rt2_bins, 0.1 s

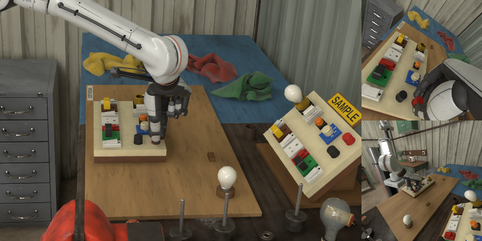R 575 -248 80, 0 1 -100, 45 89 0, 9, tips 21 51 176, 34 83 178, 9 80 178, -14 61 80, -31 59 72. Base. Camera 56 -1556 755, 37 83 -41, 92 -38 6

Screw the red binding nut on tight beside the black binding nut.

0 128 128 128 128 128 91 255 128 128 128 128 128 128 128 128 128 128 128 128 128 128 128 128 128 128
